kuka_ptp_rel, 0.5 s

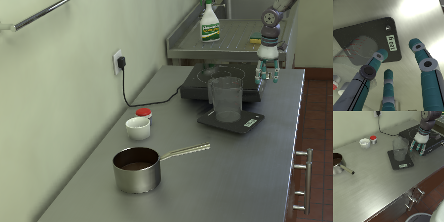R joints 12 36 106 31 -127, 442 -83 186, 11 -3 -99, -41 91 -7, 42, tips 0 -9 129, 33 19 131, -31 18 132. Torso joints 772. Camera 241 1720 913, 28 -86 -42, -96 -28 -8

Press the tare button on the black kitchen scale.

GRIP(11.9)
SET_thumb({thumb_x 0.0, thumb_y -12.3, thumb_z 7.4})
SET_index({index_x -4.1, index_y -2.8, index_z -15.9})
SET_middle({middle_x 6.6, middle_y -3.2, middle_z -16.7})
